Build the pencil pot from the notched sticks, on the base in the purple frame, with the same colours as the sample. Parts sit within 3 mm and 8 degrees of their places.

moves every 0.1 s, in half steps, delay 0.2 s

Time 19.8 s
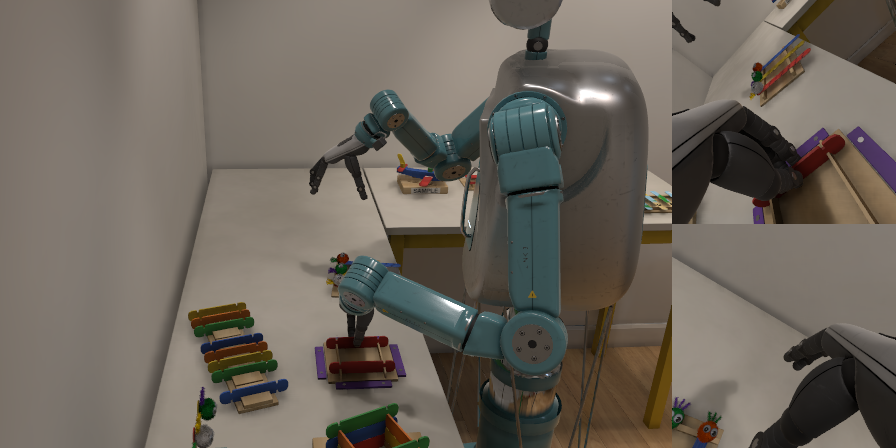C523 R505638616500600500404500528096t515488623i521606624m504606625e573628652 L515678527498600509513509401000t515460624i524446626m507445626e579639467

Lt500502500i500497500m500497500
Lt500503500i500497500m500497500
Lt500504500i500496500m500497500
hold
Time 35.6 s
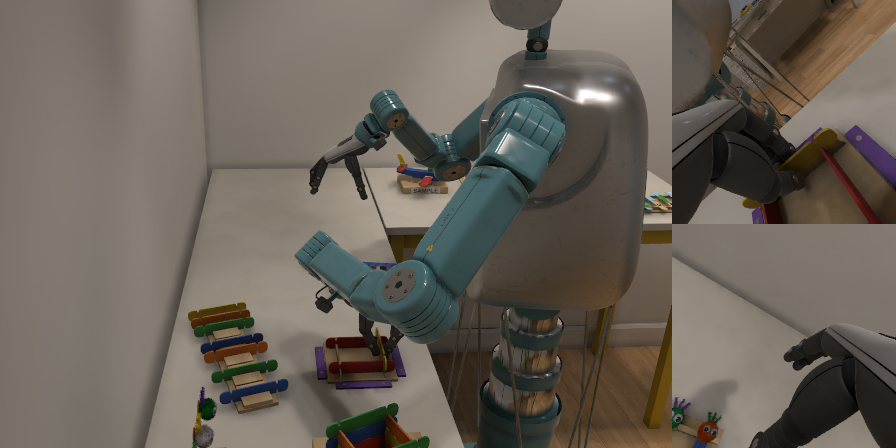C523 R505638616500600500404500528096t515488623i521606624m504606625e573628652 L526678519506600501401506491002t516462624i524446626m506446625e533620461

Li500497500
Lt499501500
Li500499500m500499500
L500492500
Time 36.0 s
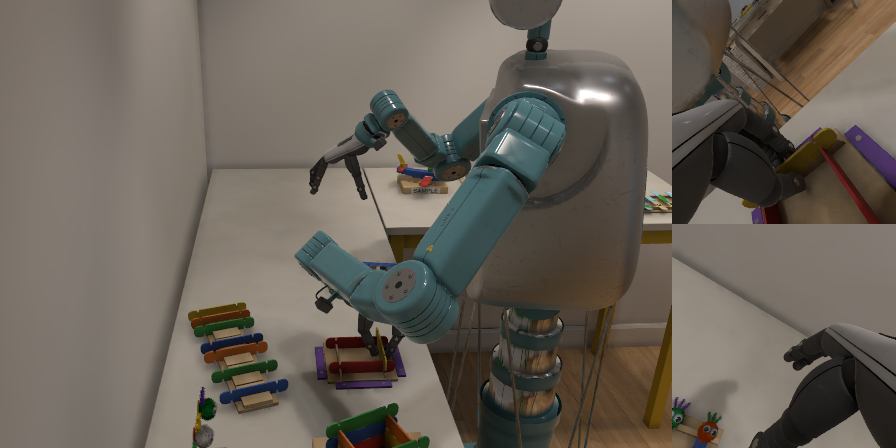C523 R505638616500600500404500528096t515488623i521606624m504606625e573628652 L526678519506600501401506491008t516465624i524442626m506442625e533620461

L500478500
L489460504500494500500
L468442512500484500500
L437448525500468500500
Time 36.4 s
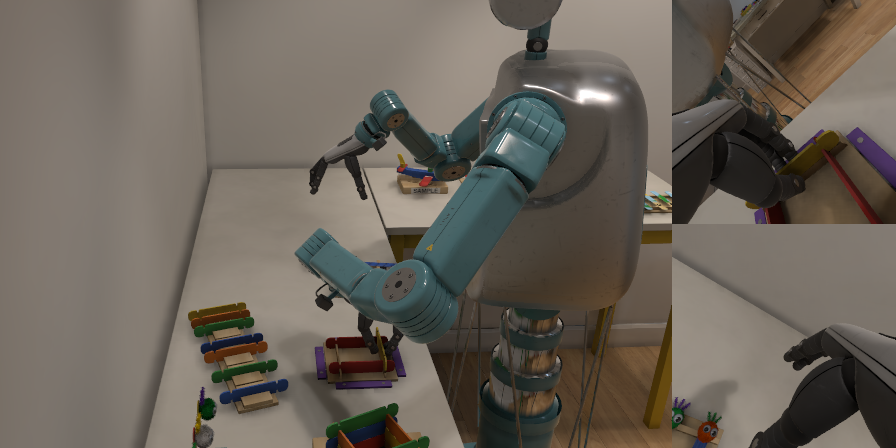C523 R505638616500600500404500528096t515488623i521606624m504606625e573628652 L526676519506600501401506491009t515465624i524441626m506441625e532619460

L405472539500448498500
L385492549500430498500
L377500550500418498500
L379502550502410500500
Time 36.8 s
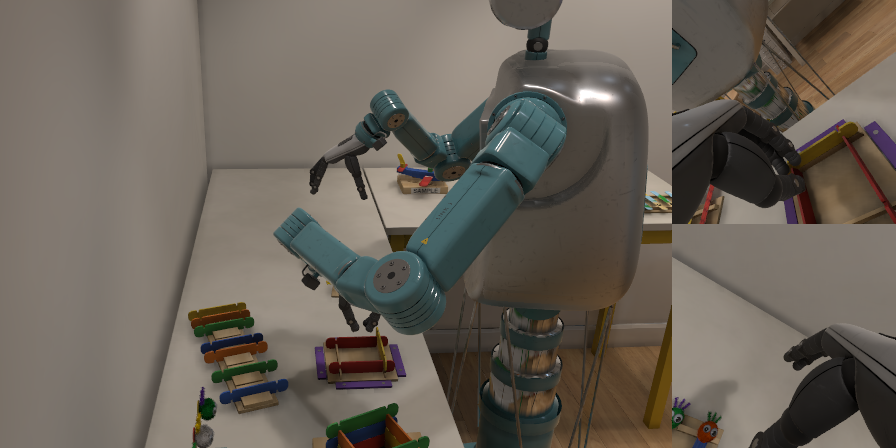C523 R505638616500600500404500528096t515488623i521606624m504606625e573628652 L510667525506600503408506462009t515465624i524441626m506441625e526617465

L383500549502406502500
L382502547500406502500
L381502549500406502500
L381500549500408502500
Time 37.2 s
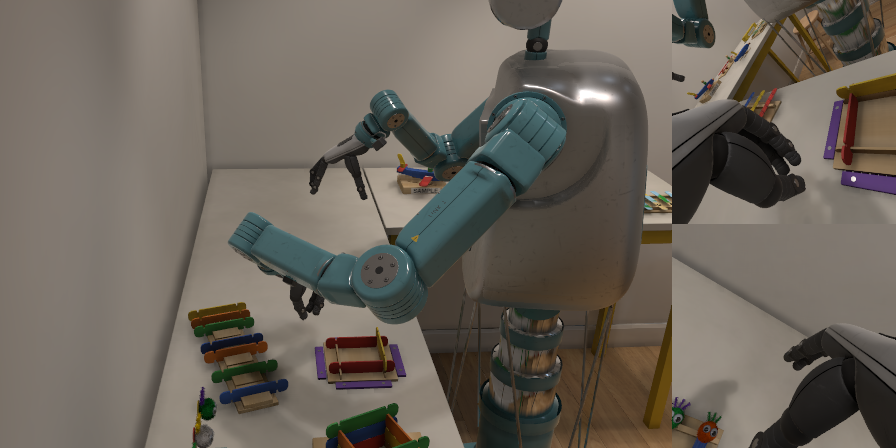C523 R505638615500600500404500528096t515488623i521606624m504606625e573628652 L485667536504600507449508414009t515465624i524441626m506441625e523618472

L379500550502412502500
L383504549502424502500e473492553
L392512545500438502500
L415518535499456504500
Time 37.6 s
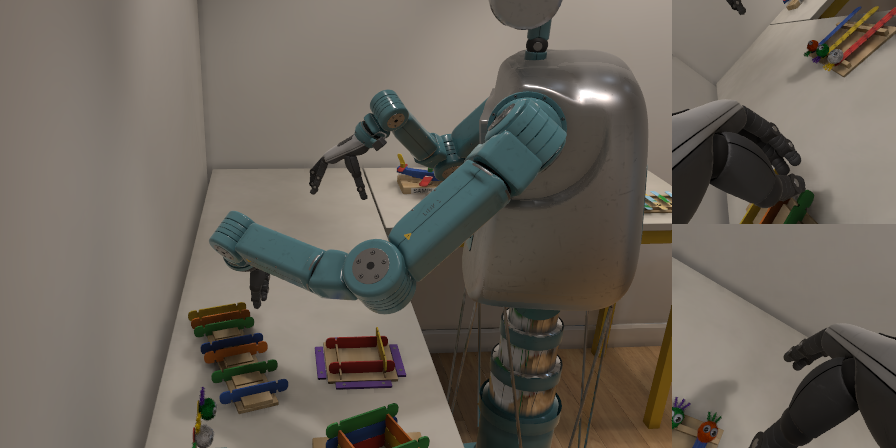C523 R505637615500600500404500528096t515488623i521606624m504606625e573628652 L460667546500600509511508401009t515465624i524441626m506441625e518618482

L449524521499476504500
L475520508500490502500
L492512503500496502500
hold
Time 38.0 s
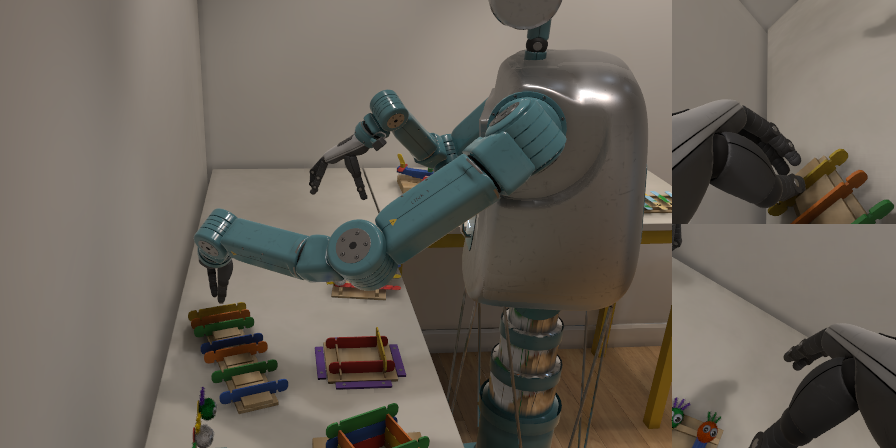C523 R505638616500600500404500528096t515488623i521606624m504606625e573628652 L445671552498600508537508407009t515465624i524441626m506441625e514616492

hold
hold
L500516498
L500530498
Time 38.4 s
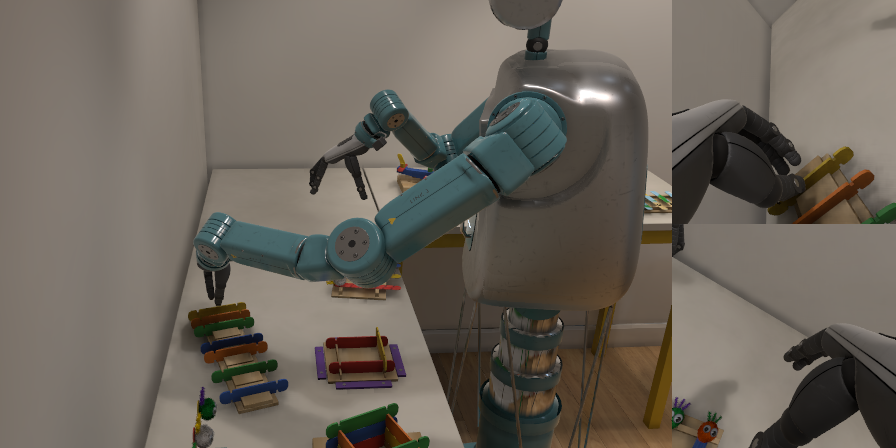C523 R505638616500600500404500528096t515488623i521606624m504606625e573628652 L444671553497600508538509408009t515465624i524441626m506441625e514616492

L500532500
L500522500t500497500i500504500m500503500
L500512500t500495500i500506500m500505500
Lt500495500i500506500m500505500
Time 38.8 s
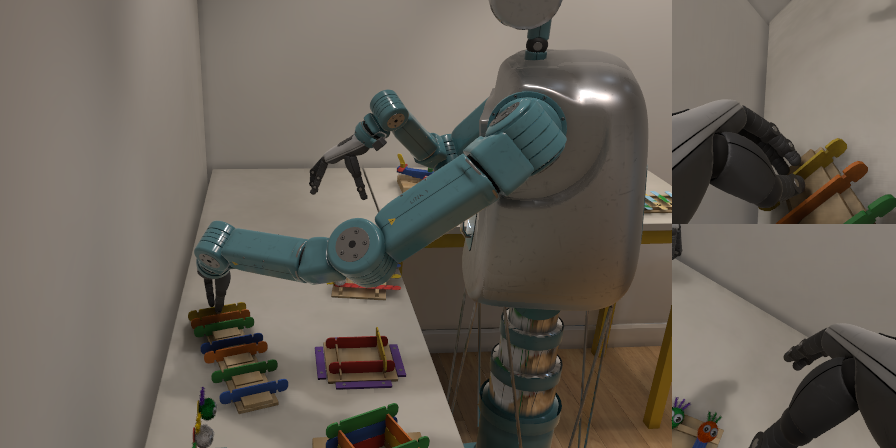C523 R505638616500600500404500528096t515488623i521606624m504606625e573628652 L444676552497600508538509408009t515465624i524441626m506441625e515617494

Lt500495500i500506500m500505500
L500498500t500499499i499502499m500501499
L500486500t500495498i499503498m500502498
L504472497500502500500t501491496i498505497m499503497
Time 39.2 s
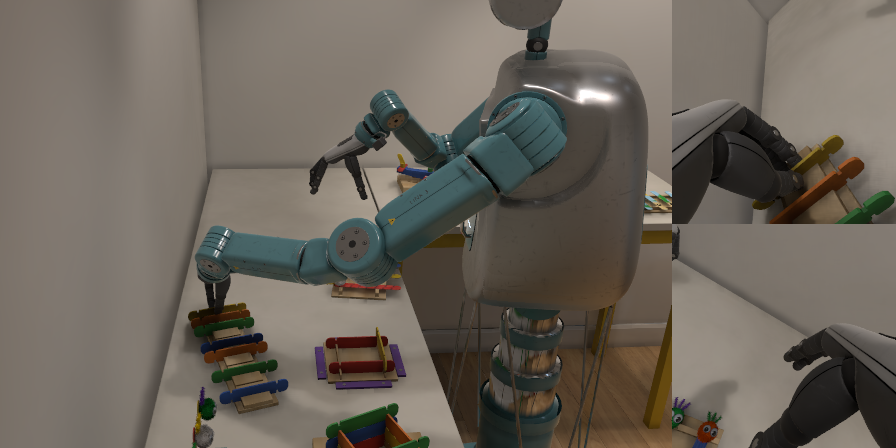C523 R505638616500600500404500528096t515488623i521606624m504606625e573628652 L444677552497600508538509408000t515462625i525446627m507446626e515617495

L516454489500512500500t502487496i499504498m499504498
L537444479500524500500t502488496i499502498
L561452465500544500500i500501498
L581472451500564498500
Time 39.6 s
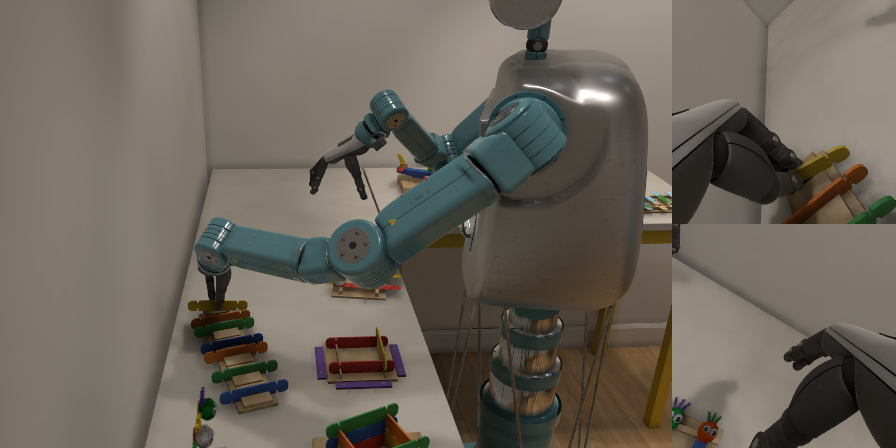C523 R505638616500600500404500528096t515488623i521606624m504606625e573628652 L447670551497600508532509406000t514462624i523450626m506446625e515617488

L592488445500578498500
L592494447500586498500
L589498450500590498500t501491497i498506498
L587500450500592498500
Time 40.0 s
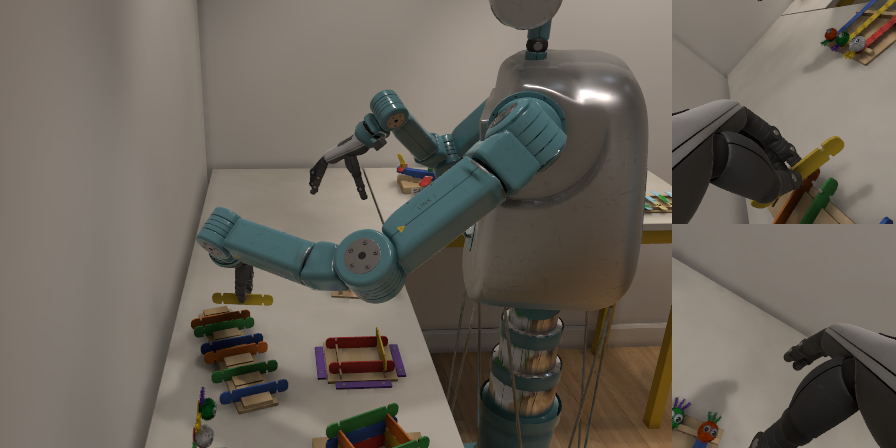C523 R505638615500600500404500528096t515488623i521606624m504606625e573628652 L461665542500600508494508401000t515460624i524447625m506446625e517616480

L586500448500592498500
L588500448500590498500
L590500448500588498500e503488473
L593502449500584498500e501472459
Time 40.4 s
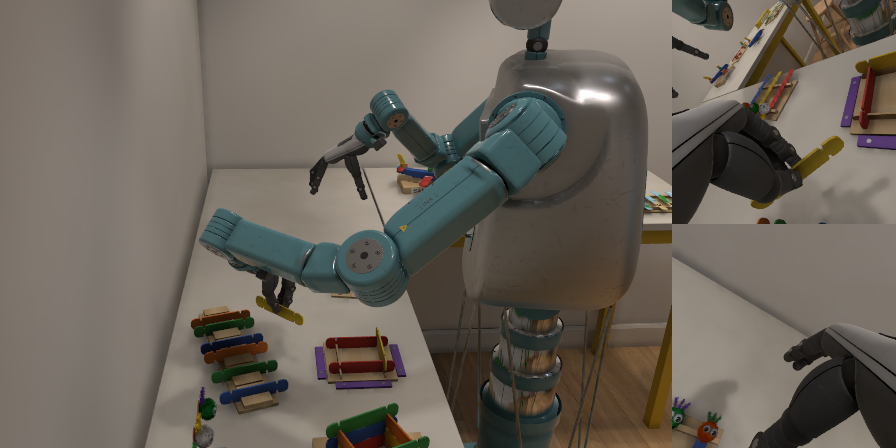C523 R505638616500600500404500528096t515488623i521606624m504606625e573628652 L480664532505600506435508425000t515460624i524447625m506446625e518615476

L589510450500572498500e505472457
L579520454500558498500e510480462
L552528471500536498500e504488479
L524528486500518498500e501496494
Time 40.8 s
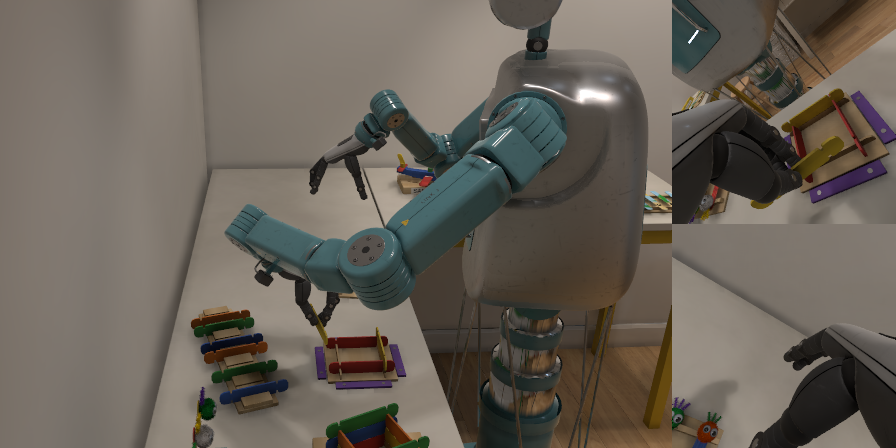C523 R505637616500600500404500528096t515488623i521606624m504606625e573628652 L499665521507600502404507473000t515460624i524447625m506446625e519611468

L506518497
hold
L500500500
hold
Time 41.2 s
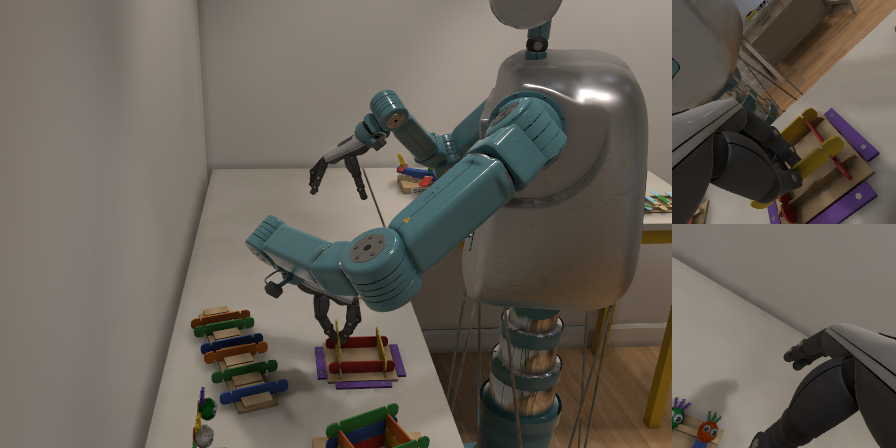C523 R505638616500600500404500528096t515488623i521606624m504606625e573628652 L506670517508600501401508491000t515460624i524447625m506446625e520610465

hold
L500506500498498502500
L500512500496494503500
L500516502i499505498m500505497
L500518502
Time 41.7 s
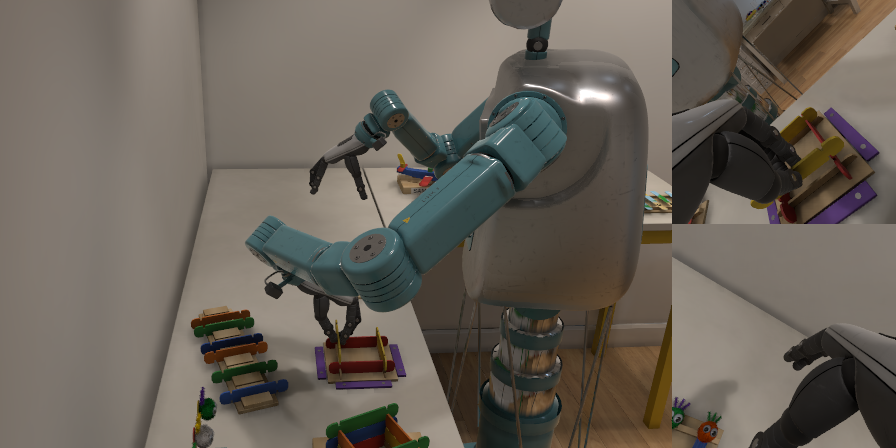C523 R505638616500600500404500528096t515488623i521606624m504606625e573628652 L506671517507600500401507489000t515460624i524447625m506446625e520610465

L500518500
L500514500
L500508500
hold
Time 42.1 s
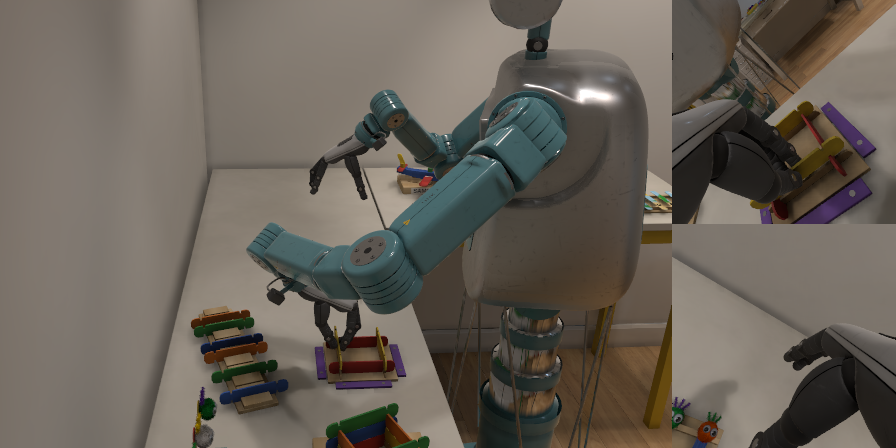C523 R505638616500600500404500528096t515488623i521606624m504606625e573628652 L506675517507600499401507488000t515460624i524447625m506446624e521611466

hold
Lt501494498i499504499m500504499
Lt500498500i500501500m500501500
Lt500501500i500499500m500499500
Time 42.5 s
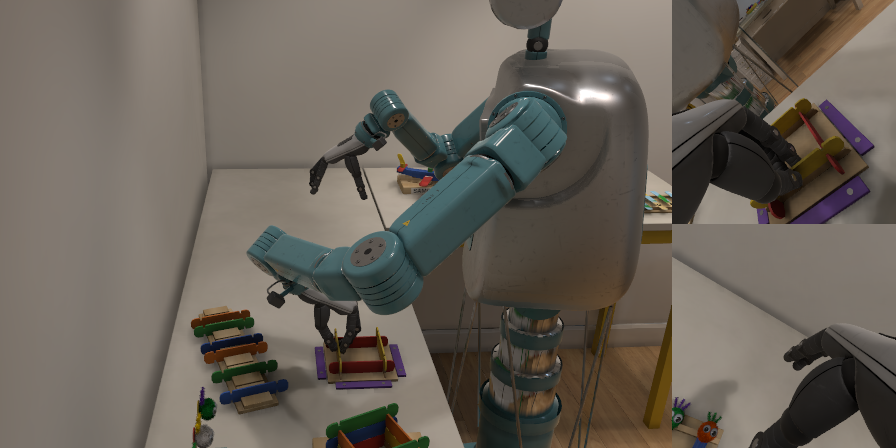C523 R505638616500600500404500528096t515488623i521606624m504606625e573628652 L506675517507600499401507488000t515460624i524447625m506446624e521611466

Lt500501500
Lt500502499i500498499m500498499
Lt500502500i500497500m500497500
Lt500502500
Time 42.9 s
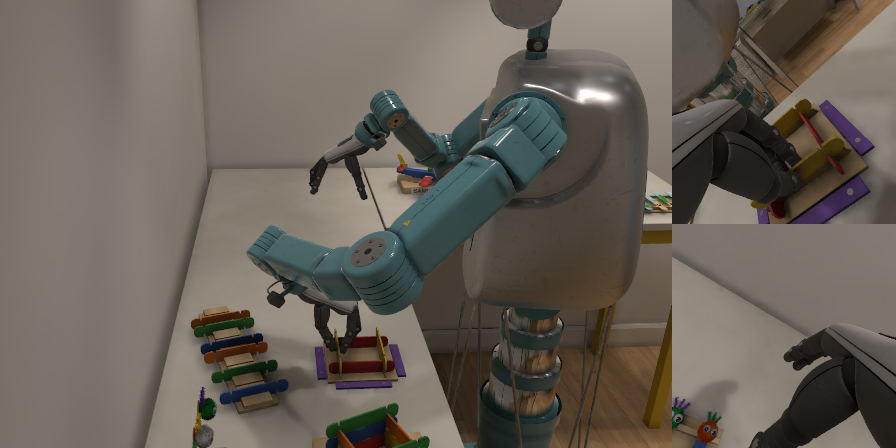C523 R505638616500600500404500528096t515488623i521606624m504606625e573628652 L506675517507600499401507488001t515462624i524446626m506445625e521611466

Li500497500
L500498500i500498500
L500486500t501501500
L495474497500496500500m500499500
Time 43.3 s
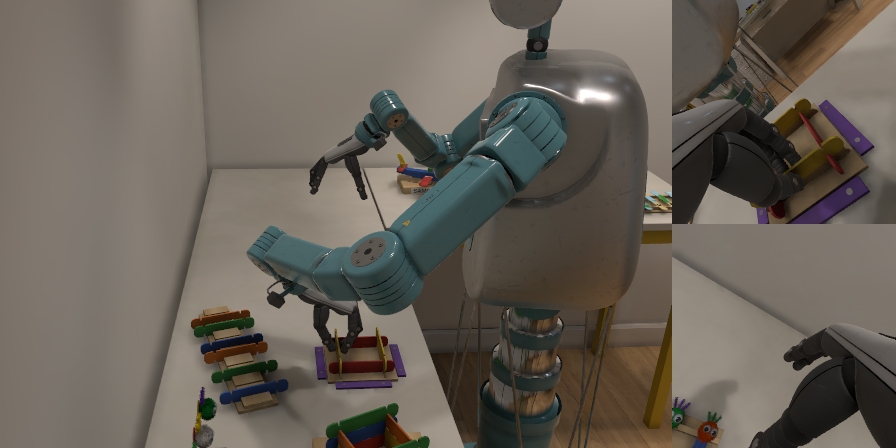C523 R505638616500600500404500528096t515488623i521606624m504606625e573628652 L506675517507600499401507488006t514464624i524443625m506442625e521611466

L478468481500474500500
L460470466502450500500
L450482456502430500500m500500501
L445494455500418500500m500500501
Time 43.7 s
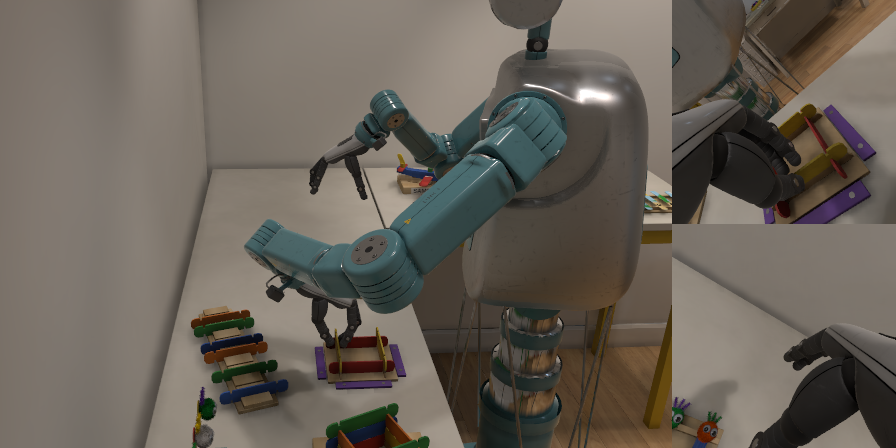C523 R505638616500600500404500528096t515488623i521606624m504606625e573628652 L503670514507600500403507476008t515465624i524442625m506442625e522608461

L448500456500412500500
L452500458502412500500
L454502459502414500500e540474448
L455502461502414502500e540470450
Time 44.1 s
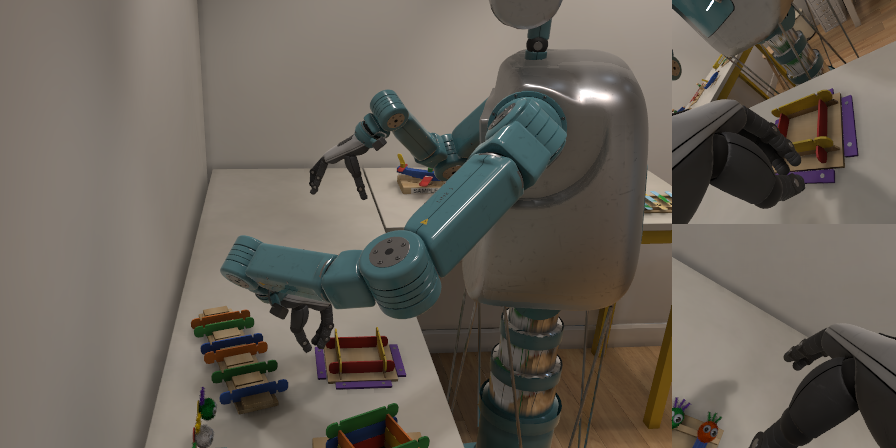C523 R505638616500600500404500528096t515488623i521606624m504606625e573628652 L493668506506600504428507431008t515465624i524442625m506441626e527605453

L452502460500414502500e541472454
L450502458500414502500e537470459
L445504455502416502500
L445508455502424502500
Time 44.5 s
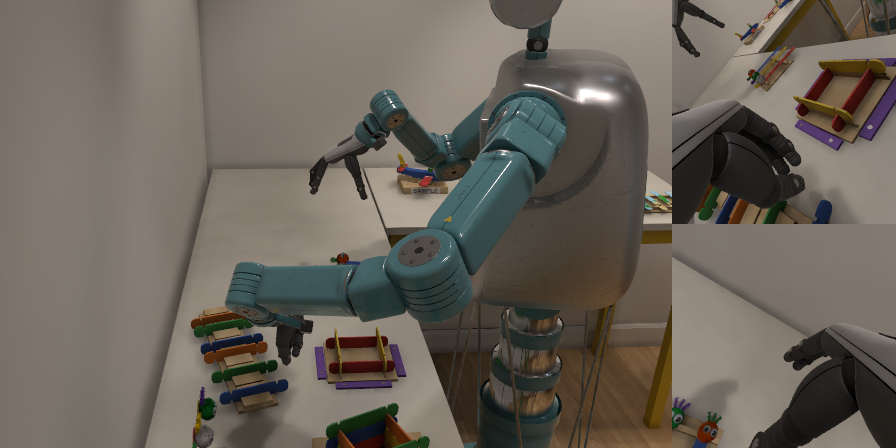C523 R505638616500600500404500528096t515488623i521606624m504606625e573628652 L483669498502600508483508402008t515465624i524442625m506441626e535600443

L459512464500450502500
L474514478500476502500
L486510490500492500500
hold
